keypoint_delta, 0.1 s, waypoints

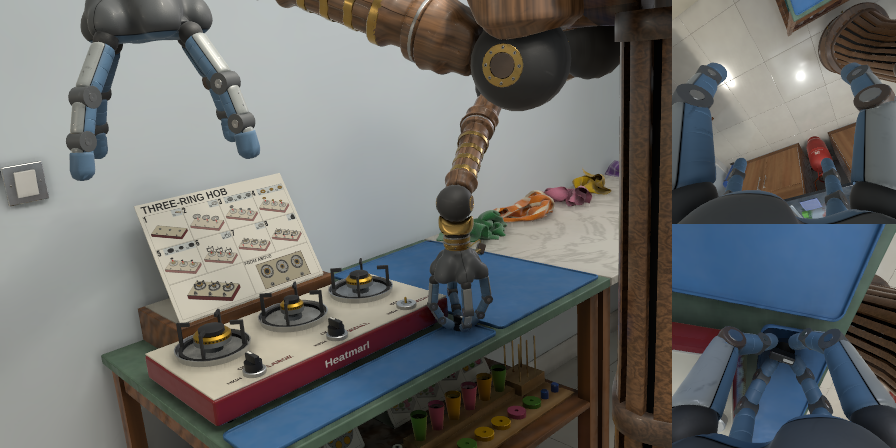R 231 636 1450, 0 100 0, 10 0 -100, 30, tips 0 -26 178, 23 -1 177, 0 24 178, -26 0 178. L -191 80 718, 0 100 0, 51 0 86, 195, tips 0 110 179, 110 0 179, 0 -110 179, -110 0 179. Base. Camera 661, -2 25 97, 100 10 0

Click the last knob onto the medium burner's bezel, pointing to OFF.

R499480501502501484499500513t500516491i480501488m499478487r522499487 L500500500500500500501499499 B500500500
